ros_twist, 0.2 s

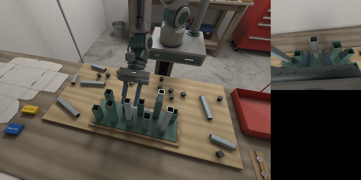R 624 -117 167, 80 0 -61, 0 -100 -1, 36. Base. Camera 873 -30 559, -61 -16 -77, -24 97 -1

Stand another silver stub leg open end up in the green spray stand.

twist: {linear: {x: -0.086, y: -0.072, z: 0.063}, angular: {x: 0.39, y: 0.03, z: -0.40}}
gripper: {position: 0.036}
cmd_vel: {linear: {x: 0.000, y: 0.000}, angular: {z: 0.00}}
